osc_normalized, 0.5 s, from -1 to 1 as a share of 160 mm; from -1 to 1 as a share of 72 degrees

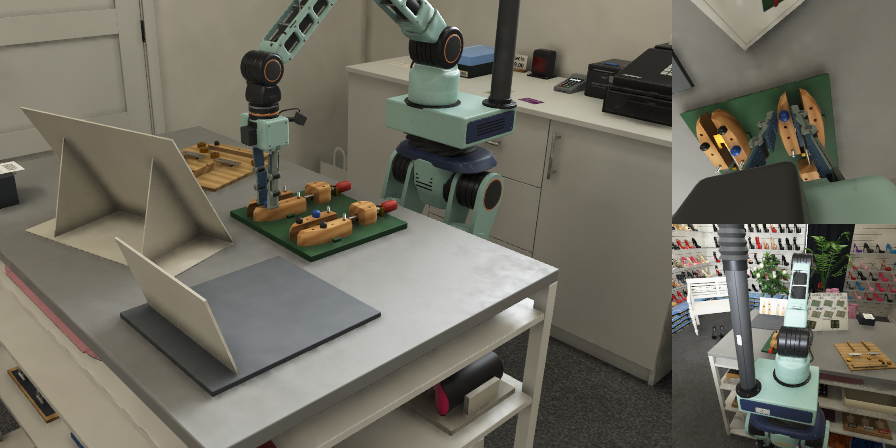R 609 41 66, -1 1 -100, -3 -100 -1, 27. Base. Camera 1462 1218 638, -61 -68 -40, -75 66 1

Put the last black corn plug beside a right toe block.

[-0.104, -0.268, 0.230, 0.000, 0.000, -0.055, 0.61, 0.000, 0.000, 0.000]
